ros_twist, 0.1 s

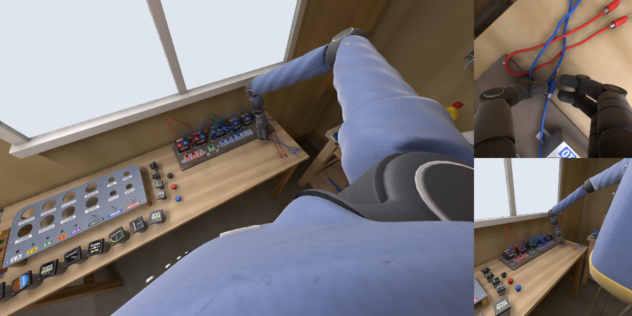R 715 -512 24, -24 -24 -94, -75 66 3, 16, tips 0 -20 158, 15 19 160, -15 19 160. Base. Head -24 57. Camera 123 -37 869, 50 -22 -84, -40 -92 0

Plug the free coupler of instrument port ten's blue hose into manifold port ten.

twist: {linear: {x: 0.010, y: -0.009, z: -0.008}, angular: {x: 0.00, y: 0.00, z: 0.00}}
gripper: {position: 0.016}
thumb: {thumb_x: 0.000, thumb_y: 0.000, thumb_z: 0.000}
index: {index_x: 0.000, index_y: 0.000, index_z: 0.000}
middle: {middle_x: 0.000, middle_y: 0.000, middle_z: 0.000}
cmd_vel: {linear: {x: 0.000, y: 0.000}, angular: {z: 0.00}}
head: {pan: 0.00, tilt: 0.00}
